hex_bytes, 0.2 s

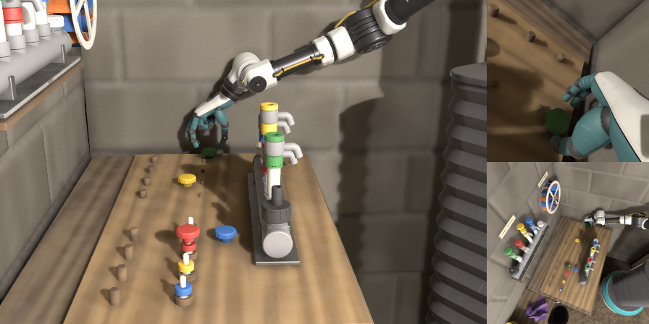R -93 495 1574, 0 100 0, -100 0 6, 54, tips 15 12 124, 24 81 126, 6 81 125, -10 40 66, -21 39 59. Base. Camera 552, 0 33 94, 100 0 0

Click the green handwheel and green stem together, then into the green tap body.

7EB81385680080080070E800800800800800800800800800800800800800800800800800800
